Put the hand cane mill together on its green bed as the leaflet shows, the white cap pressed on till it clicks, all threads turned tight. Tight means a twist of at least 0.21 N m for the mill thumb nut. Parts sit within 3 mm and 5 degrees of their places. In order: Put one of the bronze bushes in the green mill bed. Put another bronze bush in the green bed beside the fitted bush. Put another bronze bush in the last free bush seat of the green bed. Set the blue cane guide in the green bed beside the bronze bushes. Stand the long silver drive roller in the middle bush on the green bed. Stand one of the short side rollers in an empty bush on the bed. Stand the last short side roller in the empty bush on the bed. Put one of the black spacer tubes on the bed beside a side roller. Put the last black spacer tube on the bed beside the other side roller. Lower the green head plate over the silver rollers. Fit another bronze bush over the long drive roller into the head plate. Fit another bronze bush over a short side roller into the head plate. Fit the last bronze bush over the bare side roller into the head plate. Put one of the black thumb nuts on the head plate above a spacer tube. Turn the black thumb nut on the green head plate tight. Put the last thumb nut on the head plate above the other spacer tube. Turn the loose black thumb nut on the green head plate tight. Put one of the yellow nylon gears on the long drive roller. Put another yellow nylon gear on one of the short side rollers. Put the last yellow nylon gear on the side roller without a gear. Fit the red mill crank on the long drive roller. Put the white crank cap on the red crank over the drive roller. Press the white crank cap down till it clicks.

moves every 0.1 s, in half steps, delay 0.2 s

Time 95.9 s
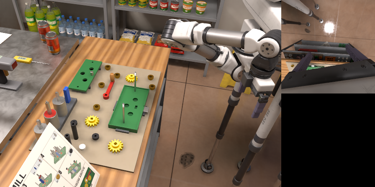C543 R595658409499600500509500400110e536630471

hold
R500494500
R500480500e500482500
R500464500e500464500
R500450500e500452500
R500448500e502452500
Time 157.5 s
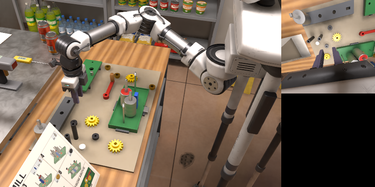C543 R443682433501600500521500598028e508631495

R388512452501502502500
R406516461
R428526469
R455528483
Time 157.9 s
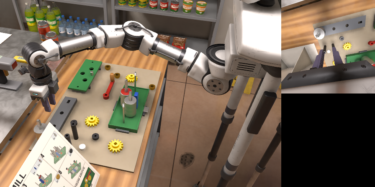C543 R420683422502600500522500598028e495636471

R479530495
R494522501
hold
R500504500501500502500
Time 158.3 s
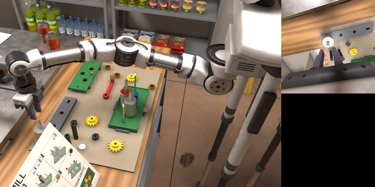C543 R410688417501600500522500597028e490641456

hold
hold
hold
hold
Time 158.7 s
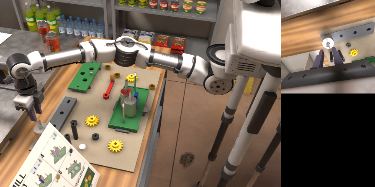C543 R410690417500600500522500597028e490641457

R498518501
R498534501
R499548503
R498544501
R500536500
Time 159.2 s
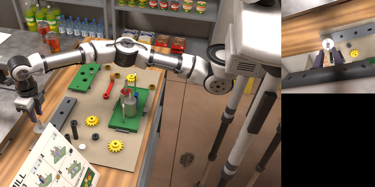C543 R409693418500600500522500597028e490643457

R500524500
hold
R500502500500498500500
hold
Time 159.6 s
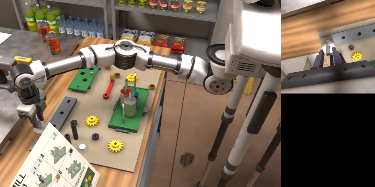C543 R409700418500600500523500597028e490646459

hold
hold
R500500500500500500472
hold
hold
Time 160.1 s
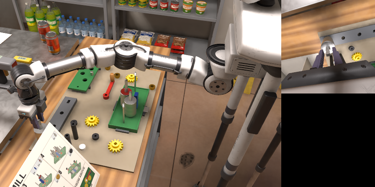C543 R409701418500600500522500598028e490646459

hold
hold
hold
R501490502
R501474502
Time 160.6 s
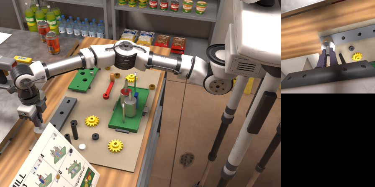C543 R409701418500600500522500598011e490646459

R507444505
R523414513500498500500
R543398527500494500500
R564402541498492501500
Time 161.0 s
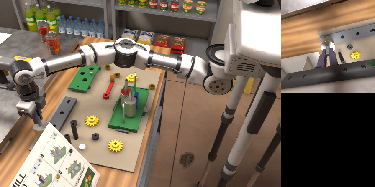C543 R410694418500600500522500598011e490644459

R579414554500490500500
R590424562500488500500
R594430564500488500500
R596436565500488500500e568466598
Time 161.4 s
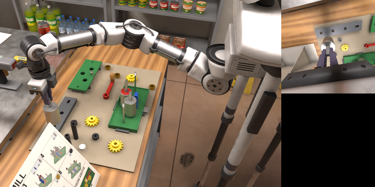C543 R423676427500600500516500599011e497633474

R598442564500486500500
R601446565500486500500
R602450567499486498500
R603452569499486498500
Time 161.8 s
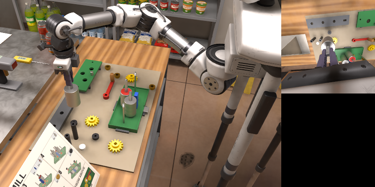C543 R442665440500600501507499600011e510626494

R604458570500486500500
R604462570500486500500
R605468570500486500500
R606472571499486498500
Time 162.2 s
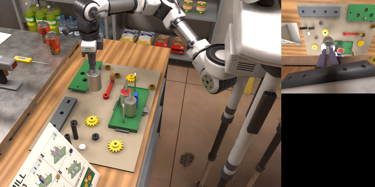C543 R463656454500600501497499600011e527621509

R606482571499486498500e600524559
R609492572499486498500e604532554
R602510567500486500500e619518543
R589532560500488500500e616518533
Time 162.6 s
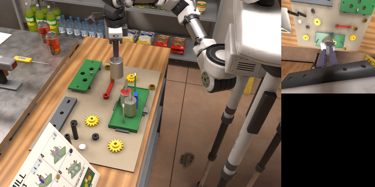C543 R484652469500600501487499599011e547623522

R565558543500490500500e591532528
R535586525e565524516
R514606509e539522511
R504612503e520532512
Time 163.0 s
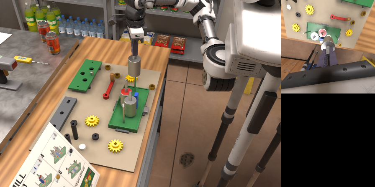C543 R500661480500600501480499598011e569628529

R502602499
R500584500
R500560500
R502538499
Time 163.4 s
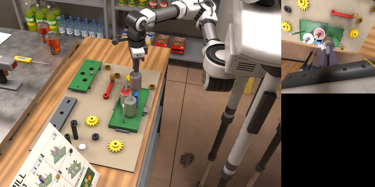C543 R500684480500600501480499598011e574635532

R502518499
hold
hold
R500496500
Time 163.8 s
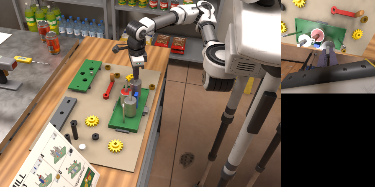C543 R501692480500600501480499598011e574640533

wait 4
R502498499
R503502501
R503506501
R500508500
R500508500
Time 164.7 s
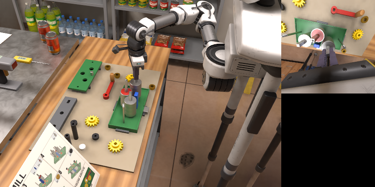C543 R501692480500600501480499598011e574640533

R500508500
R500508500
R500508500
R500508500
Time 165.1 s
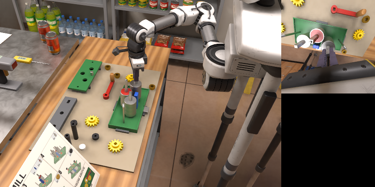C543 R501694480500600501480499598011e574641533

R500508500
R500506500
R502506499
R502506499
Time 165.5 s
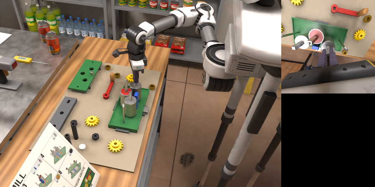C543 R501697481500600501480499598011e574642534

hold
hold
R500496500
hold
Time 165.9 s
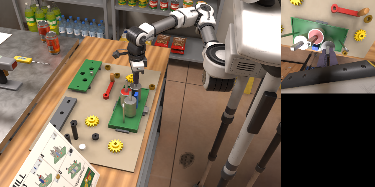C543 R501698480500600501480499598011e574643534

hold
hold
R500500500500500500523
hold
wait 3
